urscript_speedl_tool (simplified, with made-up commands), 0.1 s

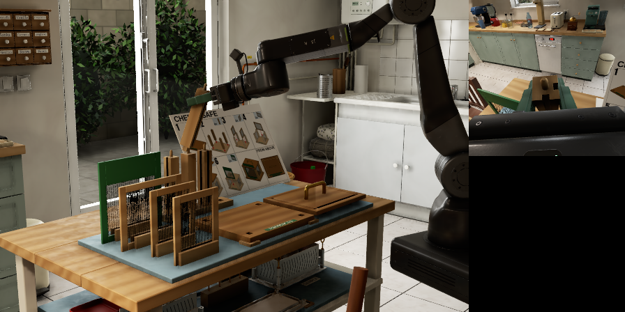R -105 192 1652, -90 27 34, 35 -1 94, 30. Base. Camera 535, 0 20 98, 100 0 0

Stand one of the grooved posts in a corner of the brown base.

speedl(in_tool([-0.172, -0.069, -0.007, -0.48, -0.47, 0.19]), a=5)
rq_move(255)
set_base([0.000, 0.000, 0.00])
